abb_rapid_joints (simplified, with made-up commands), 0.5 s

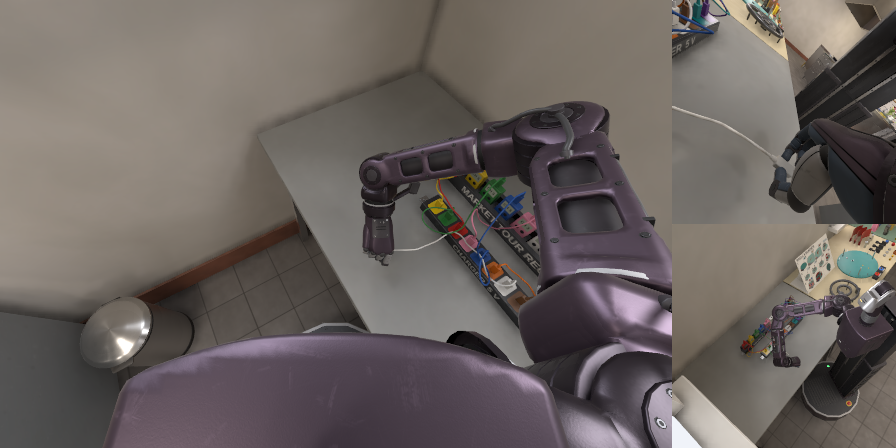R joints 80 26 -122 93 114 -73 -127, 337 -103 848, -2 0 -100, -100 -5 2, 3, tips 15 27 90, 15 49 92, 5 37 54, -8 34 49, -18 33 44. Torso joints 732. Base. Head 0 63. Camera 114 -2 1433, 45 0 -89, 0 -100 0
MoveAbsJ [80.5,26.4,-122.3,93.5,114.5,-73.2,-126.6], v10, fine, tool0;
g_MoveTo 3.0;
Set_thumb [14.5,27.1,90.2];
Set_index [15.2,48.7,91.6];
Set_middle [5.4,36.6,53.7];
Set_ring [-8.2,33.7,49.1];
Set_little [-17.9,33.2,44.3];
Set_torso [732.0];
Set_base [0.0,0.0,0.0];
Set_head [0.0,63.0];

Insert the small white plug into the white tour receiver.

MoveAbsJ [83.2,39.8,-122.9,104.2,116.6,-65.4,-117.4], v150, fine, tool0;
g_MoveTo 0.0;
Set_thumb [14.9,33.3,87.9];
Set_index [16.3,42.8,88.2];
Set_middle [5.4,37.4,53.2];
Set_ring [-8.2,34.5,47.8];
Set_little [-17.8,34.0,43.7];
Set_base [0.1,-0.1,0.0];
Set_head [0.1,62.9];
